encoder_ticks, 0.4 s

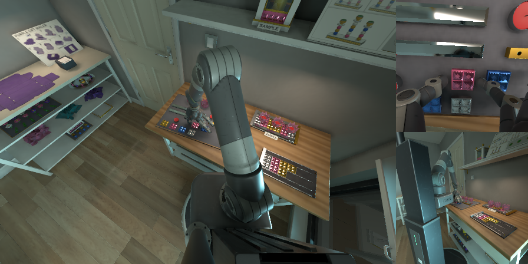R joints -22 43 -3 104 -7 39 119, 571 182 31, 0 0 -100, -38 -93 0, 57, tips 0 -41 175, 30 124 157, 0 39 178, -30 124 157. Torso joints 770. Camera 9 157 825, 53 0 -85, 1 -100 0
1798,2534,2016,3229,1969,2490,3406,57,0,-41,175,30,124,157,0,39,178,-30,124,157,770

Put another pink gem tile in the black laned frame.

1798,2534,2016,3229,1970,2489,3406,46,0,-36,175,30,125,156,0,33,178,-30,124,158,770
